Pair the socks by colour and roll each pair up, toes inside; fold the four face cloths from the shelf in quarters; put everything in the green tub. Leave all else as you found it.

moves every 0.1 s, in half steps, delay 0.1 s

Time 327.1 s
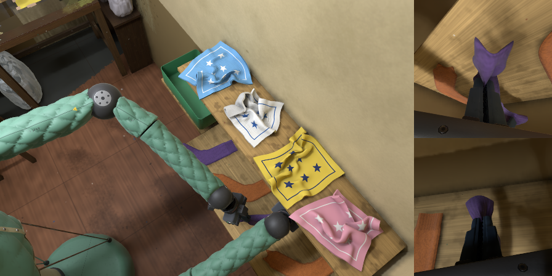C564 R582803318553572544564500423003e448798232 L534804307553582479535500594003e408703381

hold
hold
R484498512502502499500 L484496512
R470498526 L467496526
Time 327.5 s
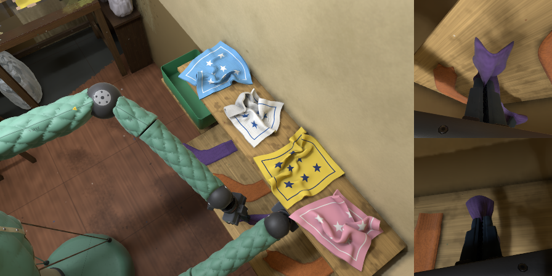C564 R582803318553572544564500423003e448798232 L533803307553582479535500594003e408703381

R458496537500502500500 L456496541499502498500e476504537
R456494541e485504532 L453498546499504498500
R451496545500504500500 L449500552500504500500
R448502550 L445504556501504502500e467508547
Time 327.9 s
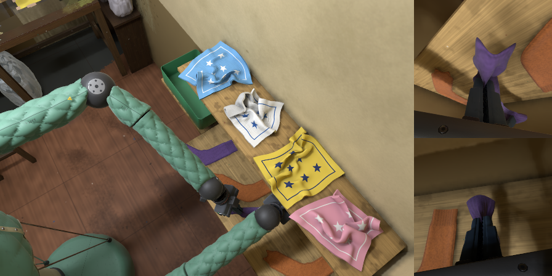C564 R572804327554572543562500422003e442802236 L523804317553582478537500593003e400701393

R446496554500504500500e479508537 L444496561500504500500e461498550
R440500559e473502539 L439498564500504500500e456500554
R439494561500504500500 L437496568500504500500e454500553
R434502565500504500500 L431504573501504502500e448504556
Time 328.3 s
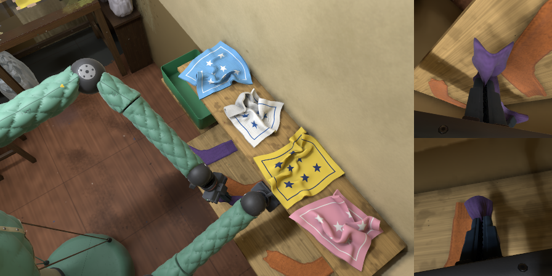C564 R563804338555572542561500421003e437804241 L514803328553582477540500592003e393698402

R437498565499504498500 L434500573498506501500e448502553
R436500566500504500500 L434500573498506501500e445502553
R434500567500504500500e483498533 L433500576500506500500e439500552
R435498569500504500500e472502550 L432500574500504500500e440500549
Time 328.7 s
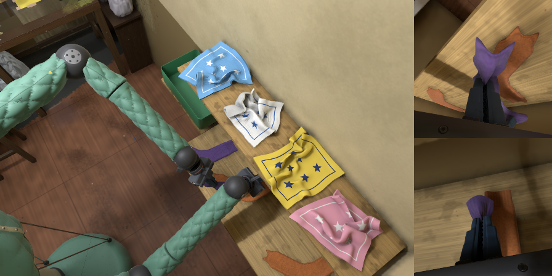C564 R549804352556572541558500419003e429806249 L500804344552582475543501590003e380696415

R437500568500504500500 L433500576500504500500e440502547
R436500566500506500500e465498557 L435498572500506500500e440502541
R440498562 L437498571500506500500e439500539
R442504561500504500500 L438504566501506502500e439508537
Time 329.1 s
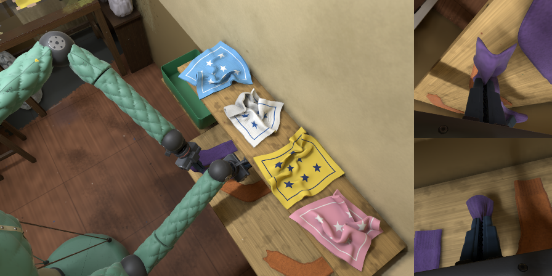C564 R536805366558572538556500417003e422807258 L487805360551581473546500589003e365693426

R446494560 L443498565e438506535
R446500554500504500500 L446500560501504502500e442518531
R452498549500504500500e488486526 L449498554500504500500e445520529
R455496546e481486540 L454498550500504500500e450518525
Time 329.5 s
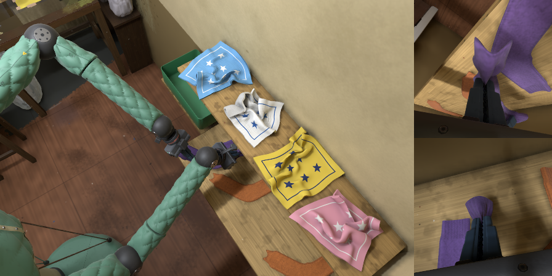C564 R524805380559572537553500415003e415807268 L474805376550582471550500587003e348693436

R460502540500502500500e478492542 L458502544500504500500e455524521
R465498539500504500500e483488538 L463498540
R472498529e492488528 L469498532501502502500
R477498522 L477498525501502502500
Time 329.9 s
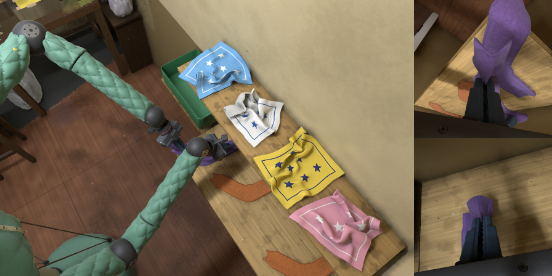C564 R517806388560572535551499414003e410807273 L466806385549582470551500586003e340694440

R483496514 L485496516
R489496509 L488498508500502500500
R494496502 L493498501
hold
